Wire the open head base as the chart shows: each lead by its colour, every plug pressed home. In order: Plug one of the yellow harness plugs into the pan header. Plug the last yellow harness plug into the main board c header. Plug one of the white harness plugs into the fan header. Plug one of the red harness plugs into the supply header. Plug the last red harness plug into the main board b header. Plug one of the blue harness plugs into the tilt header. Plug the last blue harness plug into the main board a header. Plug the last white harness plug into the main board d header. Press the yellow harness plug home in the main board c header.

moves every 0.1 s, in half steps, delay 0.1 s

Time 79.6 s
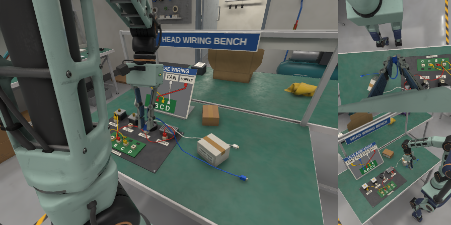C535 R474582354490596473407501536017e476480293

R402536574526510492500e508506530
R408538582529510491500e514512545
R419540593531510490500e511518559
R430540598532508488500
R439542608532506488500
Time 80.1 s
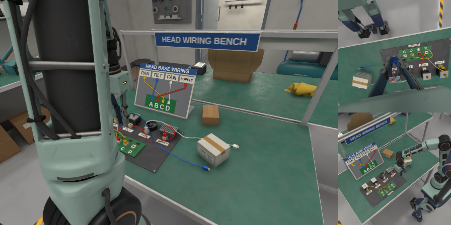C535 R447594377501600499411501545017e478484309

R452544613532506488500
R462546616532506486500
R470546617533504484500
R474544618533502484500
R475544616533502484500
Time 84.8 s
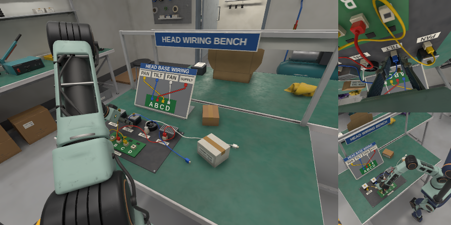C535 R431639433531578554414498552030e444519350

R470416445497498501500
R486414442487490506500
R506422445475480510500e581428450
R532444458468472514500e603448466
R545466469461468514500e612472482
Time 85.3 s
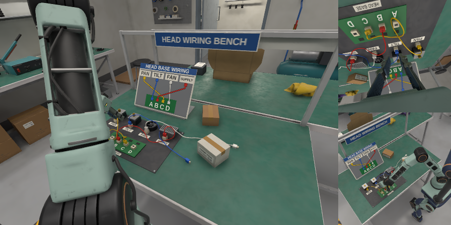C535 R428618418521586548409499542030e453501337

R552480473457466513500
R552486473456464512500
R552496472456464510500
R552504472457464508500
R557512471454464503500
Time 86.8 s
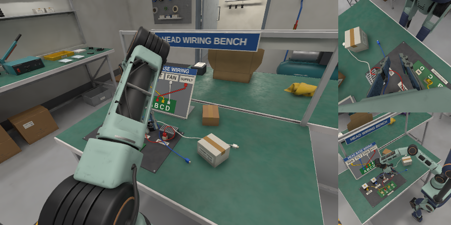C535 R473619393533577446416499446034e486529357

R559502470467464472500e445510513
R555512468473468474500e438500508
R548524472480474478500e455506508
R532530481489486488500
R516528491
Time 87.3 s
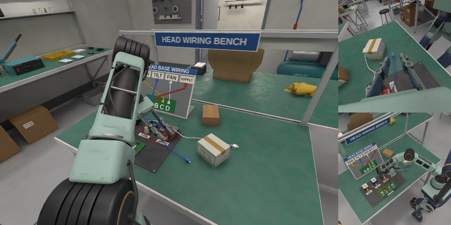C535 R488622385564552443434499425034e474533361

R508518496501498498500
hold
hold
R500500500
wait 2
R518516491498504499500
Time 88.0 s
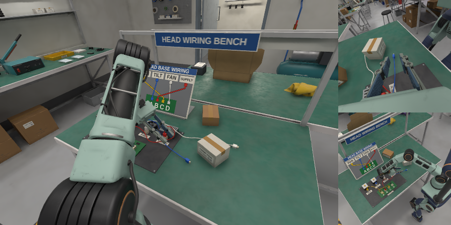C535 R489625384565551444435500424034e474534362

R541534480498508499500
R560550472498510499500
R569560467497512497500
R561562466497510497500
R548562466498508499500
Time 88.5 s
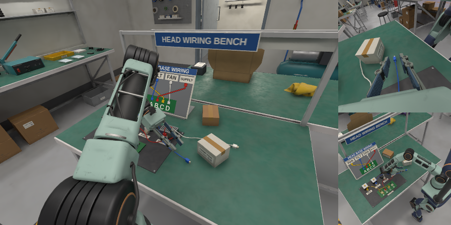C535 R503637377561549437428500430034e482542364

R530550474
R516536484
R506520494
hold
R500500500
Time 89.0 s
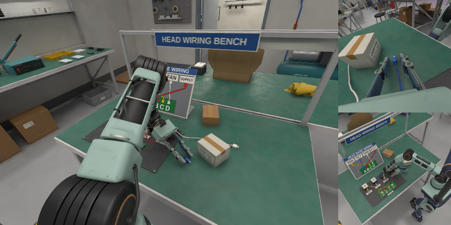C535 R509647373559548435427499432034e485546364

R500500500500500500466
hold
hold
hold
hold
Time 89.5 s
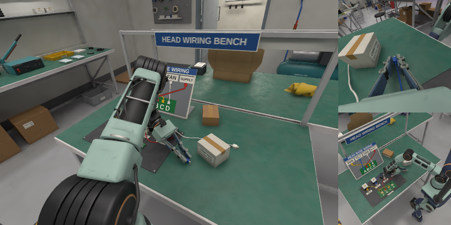C535 R509647373559548436427499432011e485546364

hold
hold
hold
hold
hold
R492476504502500501500e505480493
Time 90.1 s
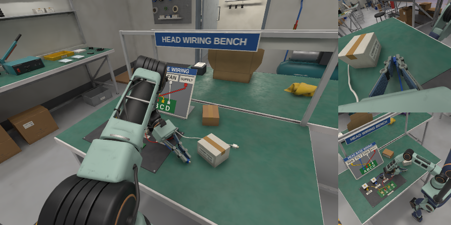C535 R509647373559548436427499432011e485546364

R480452508505498504500e503456486
R458436517514496513500e501422473
R438430527524494523500e504400459
R423428533531494532500
R419432533534492537500
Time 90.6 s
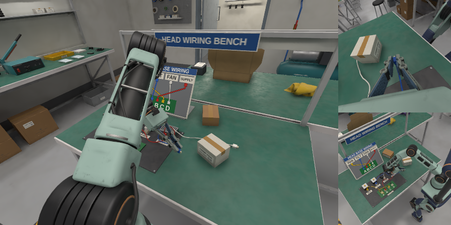C535 R496631378553568449430500428011e485524355

R411436537535492540500
R408444540534492542500
R405456541532492541500
R401464542532492543500e520454448
R396474544534492543500e524466455
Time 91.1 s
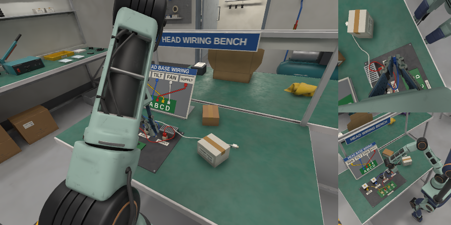C535 R470617389525595480437500422011e488504338

R395484546533490545500
R391490547531490545500
R391492547531490545500
R388492548532492547500
R393496545529492546500
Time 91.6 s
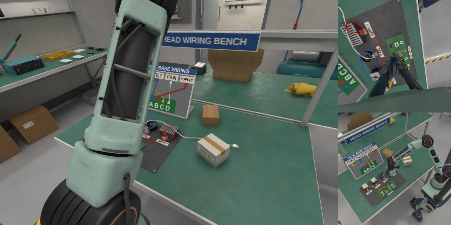C535 R440613401486598510445500417011e494500332

R398514545527492543500
R408536540522492539500
R433558528516494527500
R460574518509498516500
R478576509
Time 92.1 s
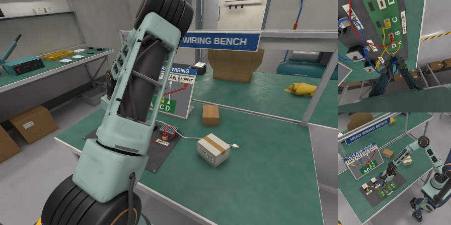C535 R419624410458587524450500413011e498512342

R490568505503500503500
R497550501
R501534498
R503518499
R502508501
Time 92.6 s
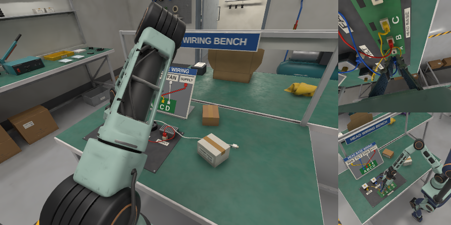C535 R418636411456586526450501413011e495517347

hold
hold
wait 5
R501506498498502499500
R501510498496502499500
R501512498496502499500
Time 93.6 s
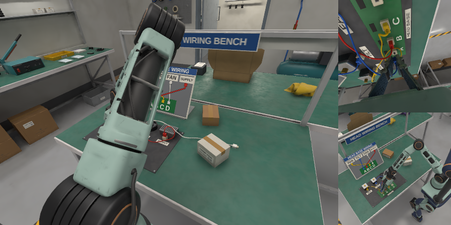C535 R418637411457587525449500414011e495517348

R501512498499502497500
R501512498
R501510498
R500508500
R497504501
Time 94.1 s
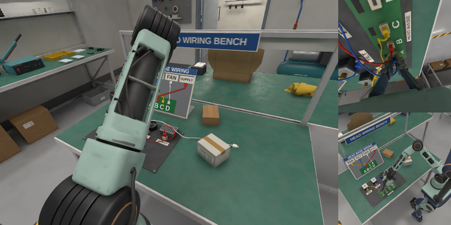C535 R419640410458588525448500414011e493518349

R497504501
R500506500
R501512498
R500520500498500499500
R500528500
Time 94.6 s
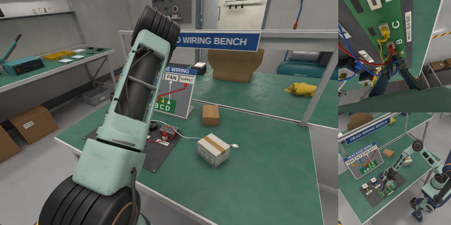C535 R418641410458587526448500414011e493519349

R500534500
hold
hold
R503512499
R503506499
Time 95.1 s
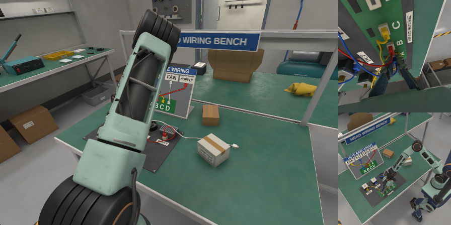C535 R418642411457587525449500414011e493520350

R503500499
R503498499
R503496499
hold
hold
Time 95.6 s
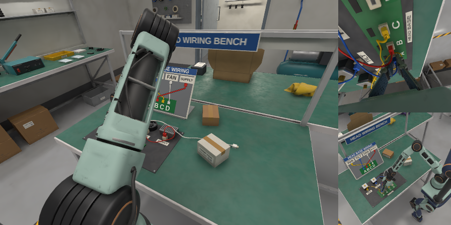C535 R418642411458588524449499414011e492519350

R503496499500500500513
hold
hold
hold
R500502500
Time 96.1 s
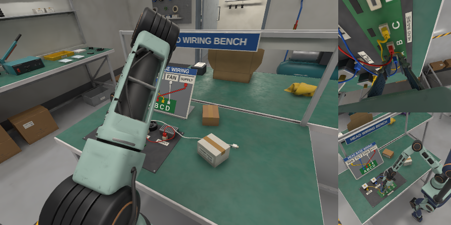C535 R418642411459588524448499414024e492519350

hold
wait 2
R511476493
R524448487
R536420481e553462446
R546410476498500499500
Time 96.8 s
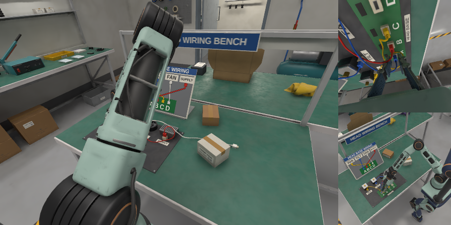C535 R422634408459588525448500414024e498513343

R572416481493496491500
R595438489482492483500
R613466497475490474500
R626490503471490467500
R627502506470490464500
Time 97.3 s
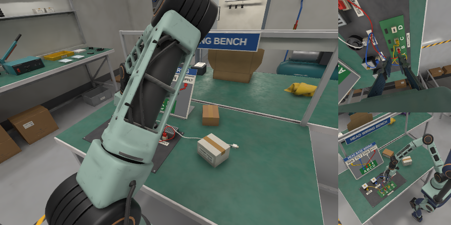C535 R447617405472595511453496412024e508509333

R626504508470490464500
R631504507469490462500
R631502507471490460500
R633502508472492459500e480538544
R631502507474494459500
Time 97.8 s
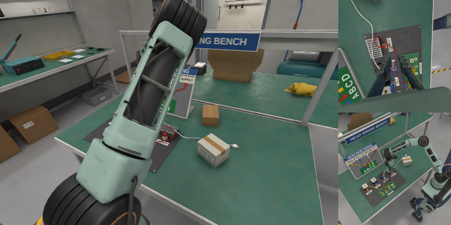C535 R478617406502599485457487410024e504514341

R631502507475494457500
R629500507475494457500
R631500507476494458500
R631500507477494456508
R633498508478494454500
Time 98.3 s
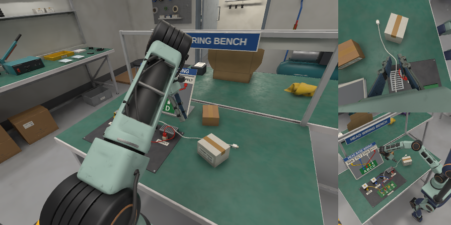C535 R513617408537585463456481412024e499527352

R626502508479496457512
R613514503483496462500e496574530
R591528500489496471500
R556532496494498481500
R525528496
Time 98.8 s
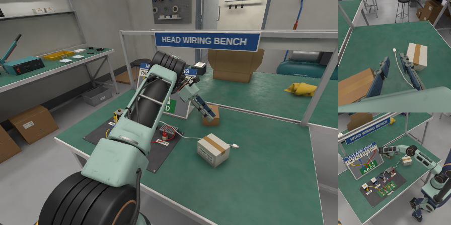C535 R546621408564560451451482414036e497548361

R508518496
R503508499
hold
R500502500
hold
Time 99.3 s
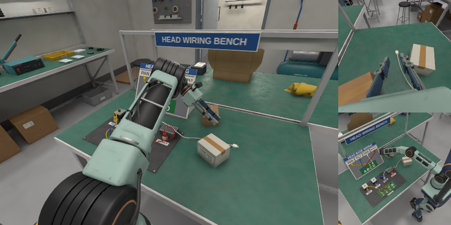C535 R548624408565558451451483414036e497549361

hold
hold
R512514489
R527528478
R543540468
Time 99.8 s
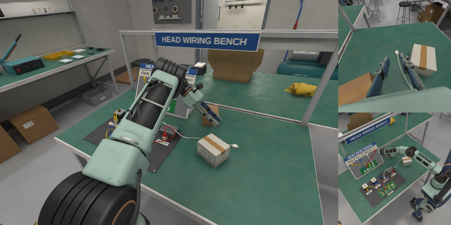C535 R550626406565558451452483414036e498548361

R549546462
R550552458498500499500
R550552458
R544550464e532514486
R541546468e532516486
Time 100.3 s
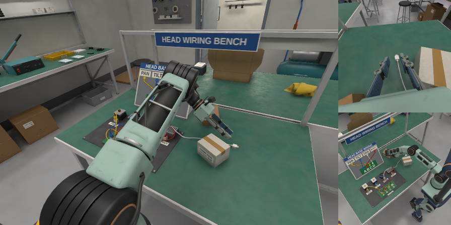C535 R563639396566557451451482414036e506550358

R527538478
R515530488501500498500
R505516498
hold
hold
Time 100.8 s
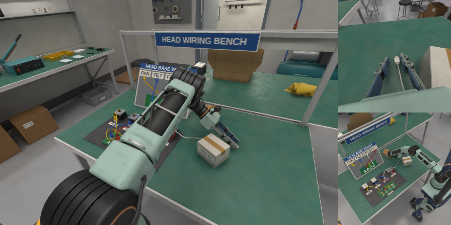C535 R569647392566557451451483414036e510555357

R500500500502500501464
hold
hold
hold
hold
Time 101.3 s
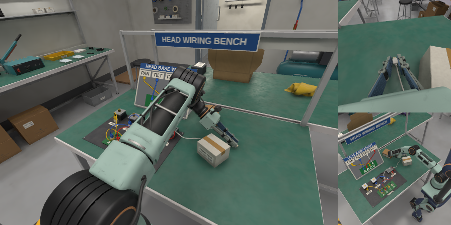C535 R569647392566557451451484414018e511554357

hold
hold
hold
R492476499499500502500
R482450502501500509500
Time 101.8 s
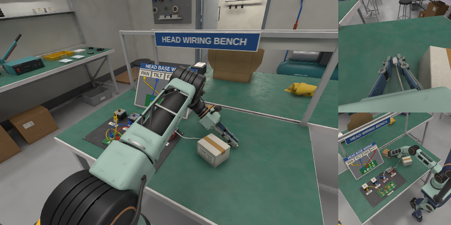C535 R568647392566557451451483414017e511554357

R465432509509500524500
R453428513514500539500
R443426518517504548500
R437430523520506553500
R430432524521508554500e537454447
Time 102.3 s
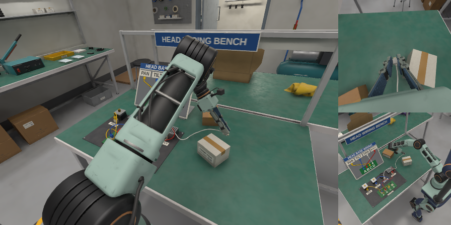C535 R556628395545580459457480412017e514534348

R423432526524512553500
R417436526525516551500
R411442524525520549500
R404450520526526547500
R399460511527530543500
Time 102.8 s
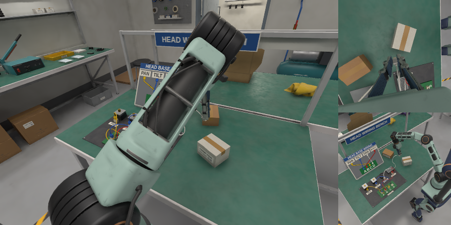C535 R531609402494598481453481414017e523520331

R393474503529534538500
R390486494531538534500e524454413
R388498487530542529500
R388506482528546524500
R388510480526548517500
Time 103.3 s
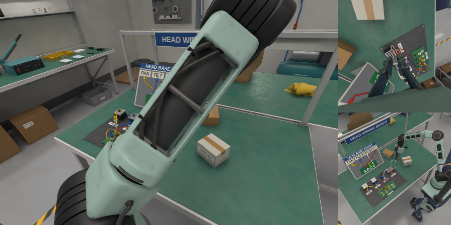C535 R501607400467593517428487431017e525506309

R390510481524550515500
R395510478524552510500
R403512479519552507500
R421510483514544503500
R439508487508536501500
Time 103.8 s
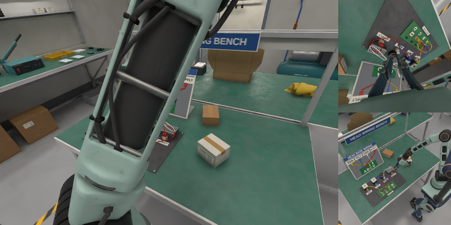C535 R476610396475585546407491465017e510492300

R449506489506532500500
R455506491504528499500
R463504491504524499500
R471502492503520499500
R473504493503520499500e433492504
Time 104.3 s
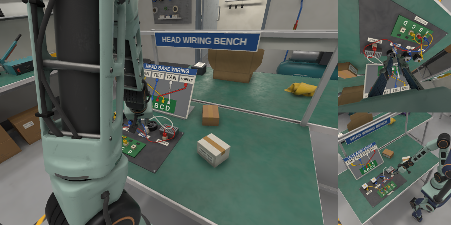C535 R464612393489582556401493491017e484483304

R470504494503520497500e441494505
R470504494501520496500e448496503
R465512492501524498500e452502515
R457526489501530498500e453510532
R453534488501532496500
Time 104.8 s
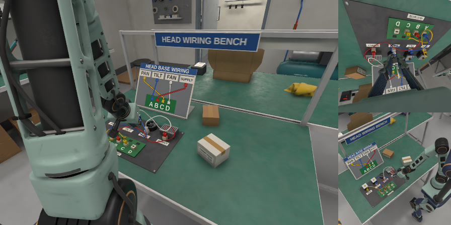C535 R453614391505580559401494515017e466483308

R456554487501530496500
R462576489501526498500e450548589
R472580495500518500500e457552587
R482572496500510500500
R492554497
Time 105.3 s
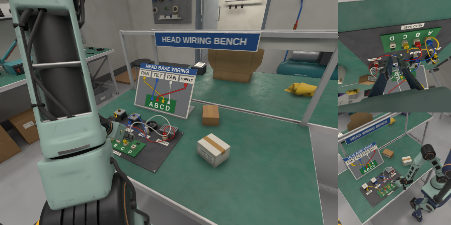C535 R444633389519580557407497536017e454495329

R498536499499500502500
R501520498
R501510498
hold
hold
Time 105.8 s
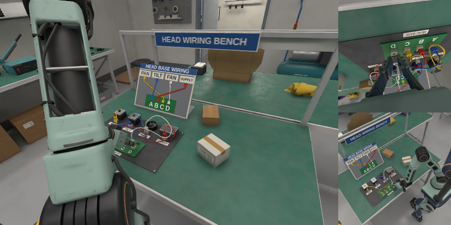C535 R444638389519580557407496536017e453499334

hold
R497504501501506498500
R496510501501510498500
R494512498501508498500
R496510499501506498500
R499510497
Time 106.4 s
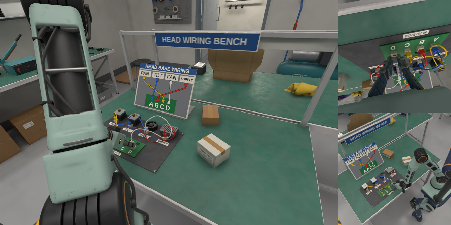C535 R443640389523580556409497541017e450501336

R499512497
R501508503
hold
R499504502
R500508500
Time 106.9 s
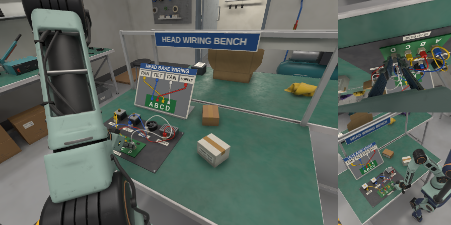C535 R443642389524580556409498542017e450503338

R500514500
R500520500
R499526502
R499528502
R500524500
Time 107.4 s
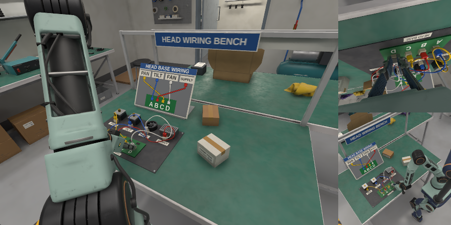C535 R443644389525578557410498543017e448505340

R500522500
R500514500
R500508500
R500502500
R500500500
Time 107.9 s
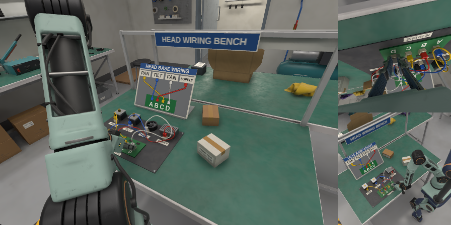C535 R443644389524579557409497542017e449504339

hold
hold
R498500499499500502513
hold
R500498500
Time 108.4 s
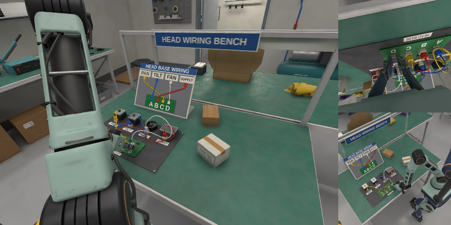C535 R443644389523580556409497542018e449504339

hold
hold
hold
R496484488
R490462475
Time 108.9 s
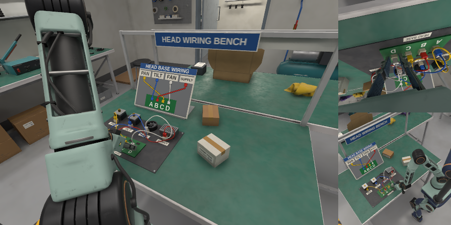C535 R443642388523580556409497542030e450502337

R483442462
R480428455498500499507
R481418451
R483416452
R489448471e522470444
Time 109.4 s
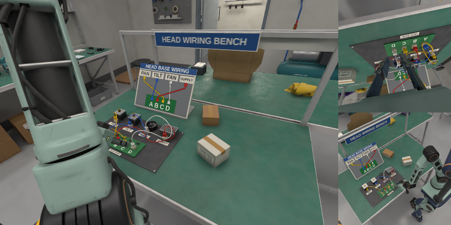C535 R438624377523580555409497542037e451490320

R494482492e518494491
Re514504513
R499486497501500498515
R494450485
R493442483500500500500
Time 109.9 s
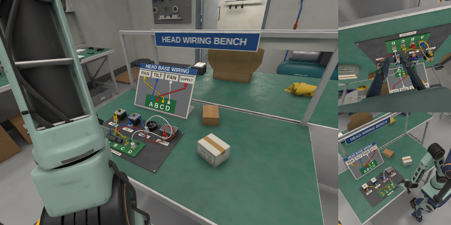C535 R437617374523580556409497542039e456486312

R497468490
Re511498499
R499500502500500500508
R499488497
R496472492e514492473
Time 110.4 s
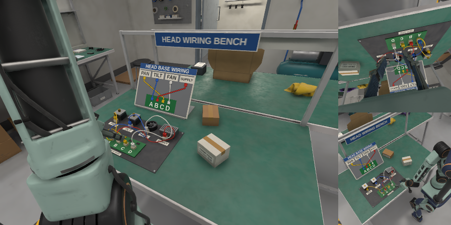C535 R436610372523580556409497542060e459482304

R498476495
hold
hold
R500500500
R500500500500502500492
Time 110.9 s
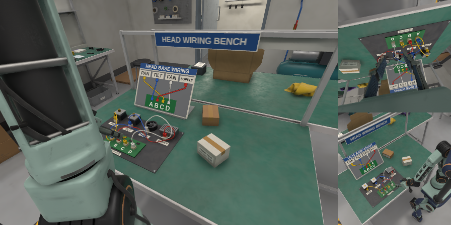C535 R436607371523580556409497542060e461481299

R489510507498504499500
R474522519498506499481
R463540534496508499500
R455556544497510497495
R466564550499510497500
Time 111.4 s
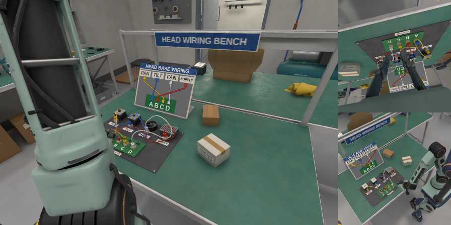C535 R429615378528581552412500548036e456488319

R484564545500508500500
R503560539
R511554536
R512540527
R511528517
